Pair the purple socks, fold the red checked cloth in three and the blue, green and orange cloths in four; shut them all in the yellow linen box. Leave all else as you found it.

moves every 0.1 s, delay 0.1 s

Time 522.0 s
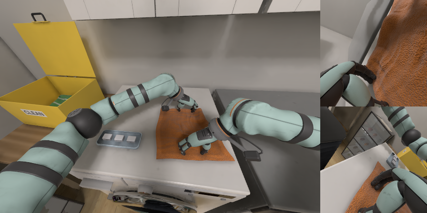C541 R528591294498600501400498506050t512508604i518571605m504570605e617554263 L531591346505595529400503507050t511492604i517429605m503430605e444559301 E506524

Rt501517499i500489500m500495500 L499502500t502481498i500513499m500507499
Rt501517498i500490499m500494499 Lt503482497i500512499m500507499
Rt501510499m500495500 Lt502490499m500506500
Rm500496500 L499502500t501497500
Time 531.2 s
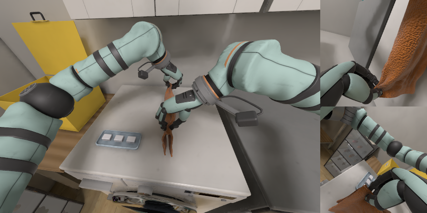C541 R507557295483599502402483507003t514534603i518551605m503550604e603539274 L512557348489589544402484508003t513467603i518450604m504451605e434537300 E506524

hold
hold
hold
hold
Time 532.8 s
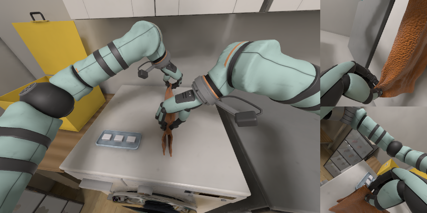C541 R507557295483599502402483508003t514534603i518551605m504549604e603539274 L511557348489589544402483508003t513467603i518450604m504451605e434537300 E506524

hold
hold
hold
hold
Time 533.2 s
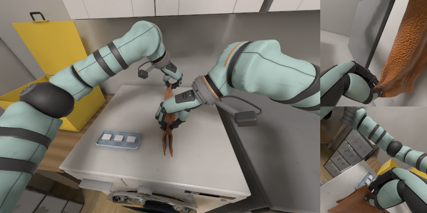C541 R507557295483599502402483508003t514534603i518551605m504549604e603539274 L511557348489589544402483508003t513467603i518450604m504451605e434537300 E506524

hold
hold
hold
hold
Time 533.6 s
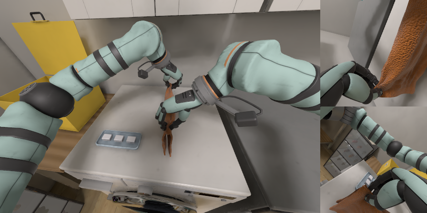C541 R507557295483599502402483508003t514534603i518551605m504549604e603539274 L511557348489589544402483508003t513467603i518450604m504451605e434537300 E506524

hold
hold
hold
hold
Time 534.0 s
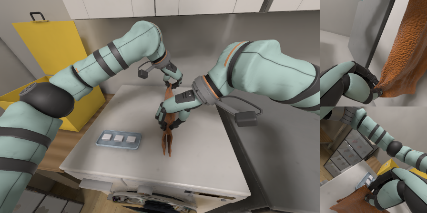C541 R507557295483599502402483508003t514534603i518551605m504549604e603539274 L511557348489589544402483508003t513467603i518450604m504451605e434537300 E506524

hold
hold
hold
hold
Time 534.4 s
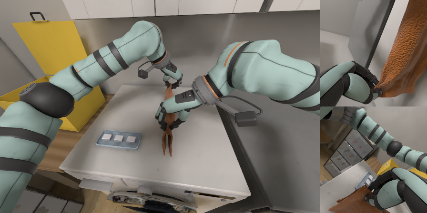C541 R507557295483599502402483508003t514534603i518551605m504549604e603539274 L511557348489589544402483508003t513467603i518450604m504451605e434537300 E506524

hold
hold
hold
hold
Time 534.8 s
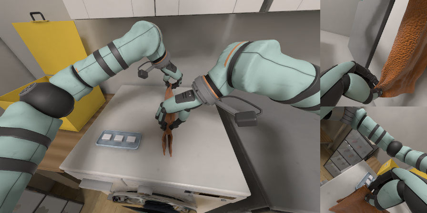C541 R507557295483599502402483508003t514534603i518551605m504549604e603539274 L511557348489589544402483508003t513467603i518450604m504451605e434537300 E506524

R499500499500500501500 L500500498
R499504499500500504500 L499504498501500502500
R499509498501500507500 L498509499501500505500
R499512498501500509500 L498511499501500506500
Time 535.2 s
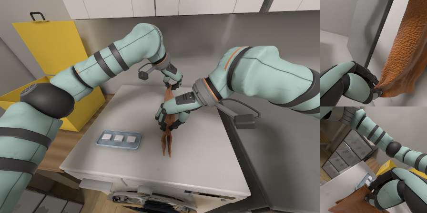C541 R506559295479598502403479508003t514534603i518551605m504549605e604541274 L511559348487589544402481508003t513467603i518450604m504451604e434537300 E506524

R498512499501500509500 L498511498501500507500
R498512498501500509500m500496498 L498512498500500507500
R499511498501500509500 L499511498500500506500
R505508497 L505508497
